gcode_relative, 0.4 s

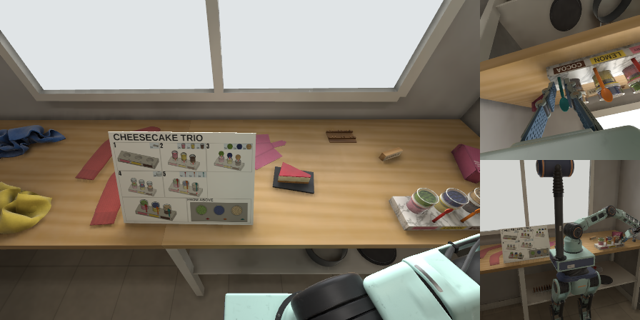R 307 -654 925, 71 1 -70, -1 100 0, 22. Base. Camera 0 135 1534, 67 0 -74, 0 -100 0

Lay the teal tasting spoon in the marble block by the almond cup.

G91 G1 X-22.9 Y0.1 Z60.2 A0.0 B-0.1 C0.2 S21.8
